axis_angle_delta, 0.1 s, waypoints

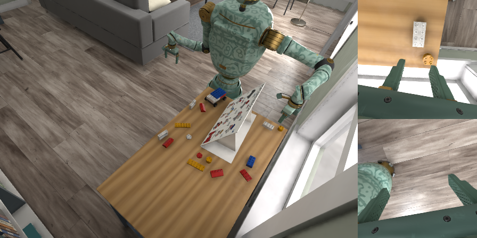R 194 -472 681, 1 0 -100, 5 -100 0, 110. L 336 537 862, -1 -1 -100, -99 10 0, 46. Base. Camera 1325 555 1741, -50 -39 -78, -67 74 6

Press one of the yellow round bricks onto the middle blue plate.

right position: 0.0 0.0 0.0; rotation: 0.38 -0.25 0.89 0.8
left position: -3.2 1.9 -5.5; rotation: 0.86 -0.30 0.40 1.3
base: 0.0 0.1 0.0
